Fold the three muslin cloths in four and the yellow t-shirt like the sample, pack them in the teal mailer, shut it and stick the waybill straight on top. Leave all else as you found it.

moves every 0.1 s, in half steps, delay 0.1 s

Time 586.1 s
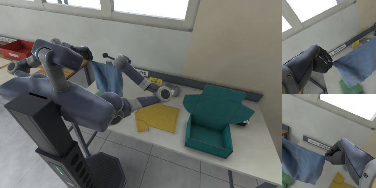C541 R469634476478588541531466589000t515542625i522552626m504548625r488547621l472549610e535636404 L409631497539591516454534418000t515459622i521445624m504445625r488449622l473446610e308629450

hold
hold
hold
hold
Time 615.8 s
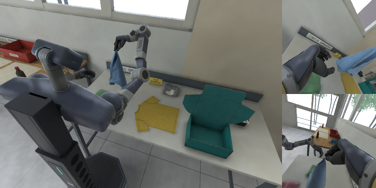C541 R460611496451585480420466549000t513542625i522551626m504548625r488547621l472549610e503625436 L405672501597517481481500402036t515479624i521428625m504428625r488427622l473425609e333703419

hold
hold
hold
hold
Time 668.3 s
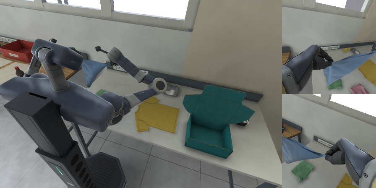C541 R453629478468590530522476595000t515543625i522551626m504548625r488547621l472549610e528629415 L388633499570569486467514407002t511455624i522448626m504427626r487427622l473425609e308661444

R506490501500494500500 L513516495497500495500
R506488501502492500500 L521524493494500491500
R507486503502492502500 L527530492494502489500
R505486503502490502500 L533532491493502487500
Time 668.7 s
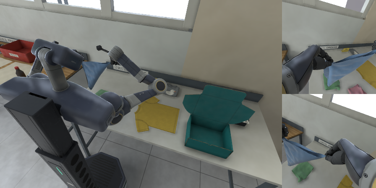C541 R454626478467590529517475595000t515543625i522551626m504548625r488547621l472549610e529630414 L393638498574565483467512406002t511455624i522449626m504427626r487427622l473425609e310667443

R503486503502488502500e505506495 L533532493493502487500e515538493
R503486503502490502500i499494498 L535534490493502487500
R503484503504490501500 L535532490493502487500
R503486503504490501500 L535532490493502487500
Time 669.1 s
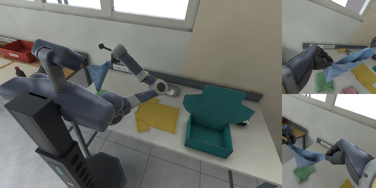C541 R455624480464589528511474596000t514543625i522550626m504548625r488547621l472549610e529631413 L399645497579557479467510406002t511455624i522449626m504427626r487427622l473425609e313674442

R505488503502490502500 L535532492494500489500
R503486503502490502500 L535530492494500489500
R503486503502488502500 L535530490493500487500
R503486503502490502500 L535530490493500487500
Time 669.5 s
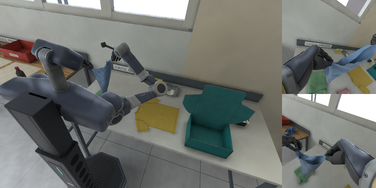C541 R455621481461588527503472596000t514543625i522550626m504548625r488547621l472549610e529633414 L407651496584548475467508406002t511455624i522449626m504427626r487427622l473425609e318683440

R503486503502490502500 L537528490494500489500e522530487
R503486503502490502500 L537528492494498489500e521528485
R501486504502490502500t502510497 L537528492493498487500
R501486504502490502500 L537528492493500487500
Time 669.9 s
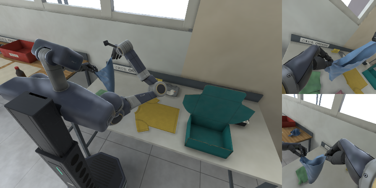C541 R456618482458587525495470595000t514543625i522550626m504548625r488547621l472549610e529635415 L416659494589537473469506405002t511455624i522449626m504427626r487427622l473425609e325692435

R503486503502488502500 L537528492494500489500
R503486503502488502500 L537528492494498489500
R503486503504490501500 L539526491493498487500
R501486504504490501500 L539526491493500487500
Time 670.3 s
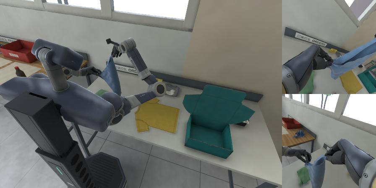C541 R456615484455586523487468594000t514543625i522550626m504548625r488547621l472549610e528636416 L425664493592528472470504405002t511455624i522449626m504427626r487427622l473425609e332699431

R501486506502490502500 L540526493494500489500
R503486505502490502500 L540526493494498489500e526518486
R503488503502492500500 L535522492494498489500
R500490502502492500500 L529518494494498491500
